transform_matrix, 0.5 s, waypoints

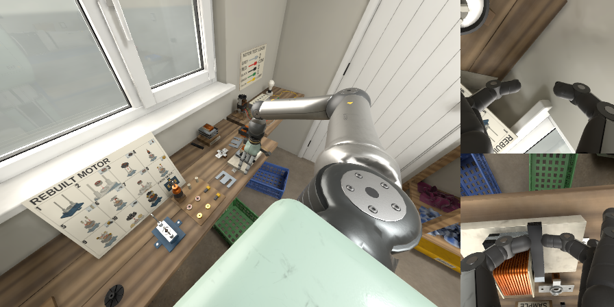R 450 -515 48, 3 0 -100, -18 98 0, 11, tips 0 -17 128, 23 86 142, 0 12 130, -23 77 145. L 495 424 259, 59 26 -77, 43 70 57, 39, tips 0 29 129, 23 -102 130, 0 -27 131, -23 -103 129. Base. Head -42 46. Camera 113 -54 683, 51 -47 -72, -67 -74 0
right matrix: -0.983 -0.183 0.028 0.450 -0.183 0.983 0.003 -0.515 -0.028 -0.002 -1.000 0.048; gripper: 0.011; thumb: 0.000 -0.017 0.128; index: 0.023 0.086 0.142; middle: 0.000 0.012 0.130; ring: -0.023 0.077 0.145
left matrix: -0.684 0.434 0.586 0.495 0.667 0.698 0.261 0.424 -0.295 0.569 -0.767 0.259; gripper: 0.039; thumb: 0.000 0.029 0.129; index: 0.023 -0.102 0.130; middle: 0.000 -0.027 0.131; ring: -0.023 -0.103 0.129
base: 0.000 0.000 0.000
head: -0.736 0.801

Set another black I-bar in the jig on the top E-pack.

right matrix: -0.983 -0.183 0.027 0.450 -0.183 0.983 0.003 -0.515 -0.027 -0.002 -1.000 0.046; gripper: 0.026; thumb: 0.000 -0.024 0.129; index: 0.023 0.097 0.134; middle: 0.000 0.020 0.130; ring: -0.023 0.093 0.136
left matrix: -0.685 0.435 0.585 0.495 0.666 0.699 0.260 0.424 -0.295 0.568 -0.768 0.259; middle: 0.000 -0.028 0.131
